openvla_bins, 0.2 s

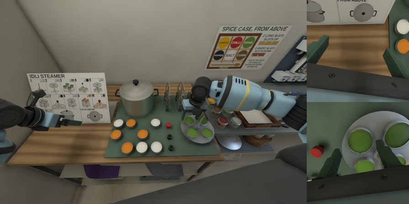R 199 86 602, -1 71 71, 100 -3 5, 70. L -390 85 496, 12 26 96, 97 16 -17, 110. Base. Head -12 45. Camera 573, 0 -71 -71

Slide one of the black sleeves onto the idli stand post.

106 133 112 128 102 102 162 128 128 128 128 128 128 255 128 128 128 128 128
